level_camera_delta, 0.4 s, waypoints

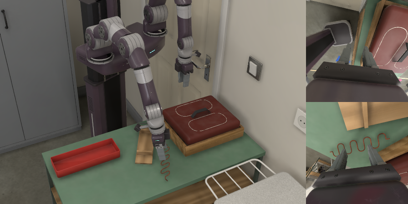R 50 1194 1291, 19 98 -1, 8 0 100, 63. L 161 1103 1708, 1 100 -1, 45 -1 -89, 37. Base. Camera 1257, 0 58 81, 100 -1 0

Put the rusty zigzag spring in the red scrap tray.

R510545500500497502500 L500500500500500500500 B500500500
